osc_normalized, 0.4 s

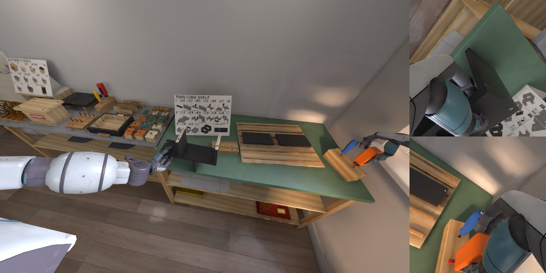R 709 -751 201, 2 0 -100, 100 1 2, 65, tips 21 15 153, 30 101 155, 6 101 155. L 599 303 124, 96 -27 1, 0 0 100, 10, tips 22 -40 154, 30 -70 155, 5 -70 155. Base. Camera 131 14 754, 70 12 -71, 17 -99 0

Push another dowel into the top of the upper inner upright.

[0.002, 0.000, 0.226, 0.000, 0.000, 0.000, -0.09, 0.000, 0.000, 0.000, 0.000, 0.000, 0.000, 0.000, 0.000, 0.000, 0.000, 0.000, 0.000, 0.000, 0.000, 0.000, 1.00, 0.000, 0.000, 0.000, 0.000, 0.000, 0.000, 0.000, 0.000, 0.000, 0.000, 0.000, 0.000]
